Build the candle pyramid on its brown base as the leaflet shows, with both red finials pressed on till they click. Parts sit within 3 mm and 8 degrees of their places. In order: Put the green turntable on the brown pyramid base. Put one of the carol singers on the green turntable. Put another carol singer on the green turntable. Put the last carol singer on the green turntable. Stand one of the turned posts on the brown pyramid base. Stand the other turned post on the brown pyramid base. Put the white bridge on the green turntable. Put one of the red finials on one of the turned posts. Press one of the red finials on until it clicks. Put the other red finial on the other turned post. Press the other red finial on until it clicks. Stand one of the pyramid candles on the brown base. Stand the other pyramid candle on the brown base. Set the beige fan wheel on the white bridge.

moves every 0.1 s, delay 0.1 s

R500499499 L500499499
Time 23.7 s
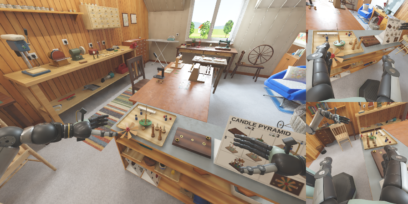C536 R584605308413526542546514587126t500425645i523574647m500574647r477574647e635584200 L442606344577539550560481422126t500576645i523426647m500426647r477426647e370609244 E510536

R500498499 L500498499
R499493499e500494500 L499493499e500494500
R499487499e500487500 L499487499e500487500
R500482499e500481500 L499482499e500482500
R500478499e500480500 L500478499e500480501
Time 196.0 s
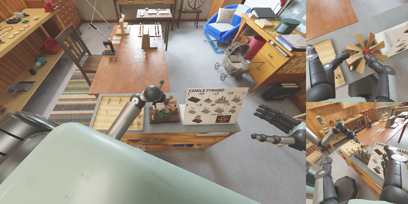C556 R597598293423526559563515576126t500425645i523574647m500574647r477574647e626578177 L506648357521583551591502458039t500529645i523399631m500472647r477400632e438635273 E522556

L449491499511496494500t500509500r500496496
L450490498511497494500r500497498e415470495
L454490498511497494500e416460496
L462492499509497495500e436463492
L474494499506498497500e464476491
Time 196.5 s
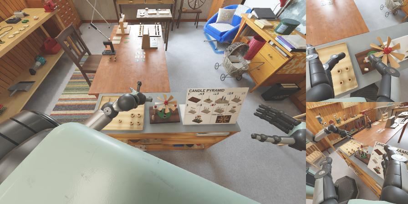C556 R598598293423526559563515576126t500425645i523574647m500574647r477574647e626578177 L480642357525568568594500465058t500539645i523399631m500463647r477398630e399624266 E522556

L485495500504499499500e482487494
Le493495497
L498499500
L498500500
hold
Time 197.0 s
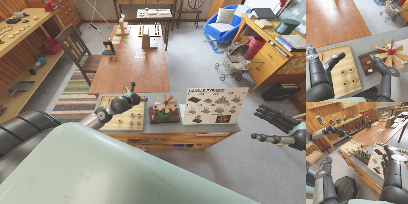C556 R598598293423526559563515576126t500425645i523574647m500574647r477574647e626578177 L475641358526565572594501466059t500539645i523399631m500462647r477398629e389617263 E522556

hold
hold
hold
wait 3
L499499499500500499500
hold
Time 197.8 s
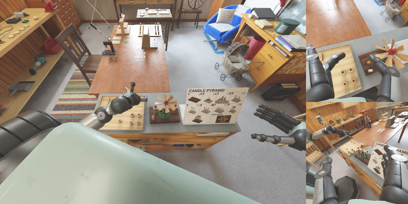C556 R598598293423526559563515576126t500425645i523574647m500574647r477574647e626578177 L475641358526565572594500466059t500539645i523399631m500462647r477398629e389617263 E522556

hold
hold
hold
hold
hold
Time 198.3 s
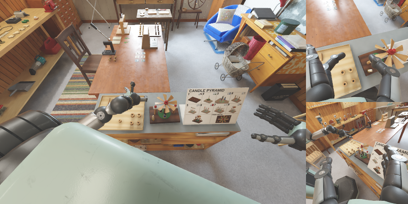C556 R598598293423526559563515576126t500425645i523574647m500574647r477574647e626578177 L475641358526565572594500466059t500539645i523399631m500462647r477398629e389617262 E522556

hold
hold
hold
hold
hold
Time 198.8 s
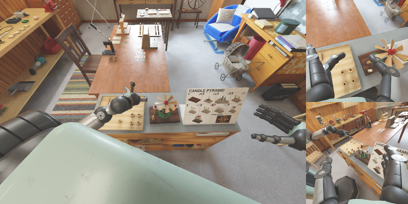C556 R598598293423526559563515576126t500425645i523574647m500574647r477574647e626578177 L475641358526565572594500466059t500539645i523399631m500462647r477398629e389617262 E522556

done
